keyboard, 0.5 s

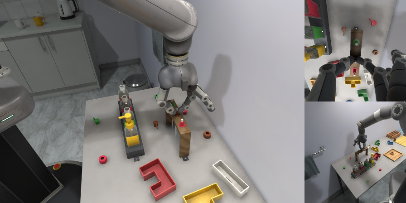R 52 429 483, 0 100 0, 97 0 23, 4, tips 0 -15 175, 30 108 170, 0 13 178, -30 108 169. Base. Camera 578, -4 63 78, 100 7 0

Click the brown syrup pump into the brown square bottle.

> r42 x4 index 0 -7 3 ring 0 -6 4
